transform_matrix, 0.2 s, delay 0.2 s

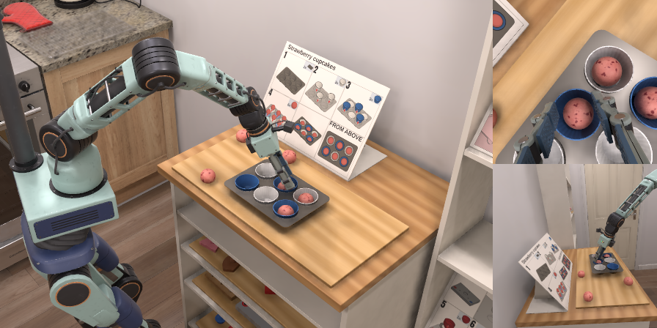R 582 -131 78, 40 -16 -90, -37 -93 0, 48. Camera -115 -1353 1180, 34 72 -60, 90 -43 -1
matrix: 0.836 -0.375 0.401 0.582 -0.336 -0.927 -0.165 -0.131 0.434 0.003 -0.901 0.078; gripper: 0.048

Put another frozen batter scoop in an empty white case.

matrix: 0.836 -0.375 0.401 0.583 -0.337 -0.927 -0.164 -0.129 0.433 0.002 -0.901 0.083; gripper: 0.059
